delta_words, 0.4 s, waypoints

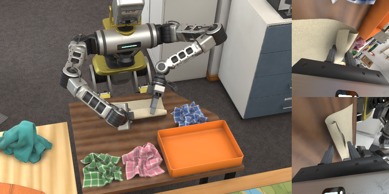R -48 1308 1313, 23 66 72, -15 -70 69, 44. L 56 1323 1357, -23 66 -72, 15 -70 -69, 27. Base. Camera 2164, 1 67 74, 100 -2 0

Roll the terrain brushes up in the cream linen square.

R right 7 down 19 away 21 tipaway 0 close 6 L right 0 tipaway 0 close 6 B500500500
